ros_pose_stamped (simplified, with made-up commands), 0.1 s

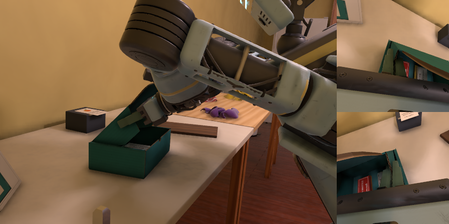R 541 -109 921, 86 -2 -51, -8 -99 -9, 2. L 545 113 926, 85 6 -52, 12 -99 8, 2. Base. Camera 197 850 1135, 28 -94 -21, -95 -30 6
right_pose: {position: {x: 0.5410, y: -0.1088, z: 0.9215}, orientation: {x: -0.867, y: 0.060, z: -0.495, w: 0.020}}
right_gripper: {position: 0.0021}
left_pose: {position: {x: 0.5447, y: 0.1131, z: 0.9263}, orientation: {x: 0.868, y: 0.071, z: 0.491, w: 0.008}}
left_gripper: {position: 0.0020}
base: {forward: 0.0000, left: 0.0000, turn_left: 0.000}

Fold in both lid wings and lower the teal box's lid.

right_pose: {position: {x: 0.5423, y: -0.1097, z: 0.9204}, orientation: {x: -0.871, y: 0.061, z: -0.488, w: 0.014}}
right_gripper: {position: 0.0301}
left_pose: {position: {x: 0.5435, y: 0.1144, z: 0.9226}, orientation: {x: 0.873, y: 0.074, z: 0.483, w: 0.010}}
left_gripper: {position: 0.0000}
base: {forward: -0.0001, left: -0.0001, turn_left: 0.000}
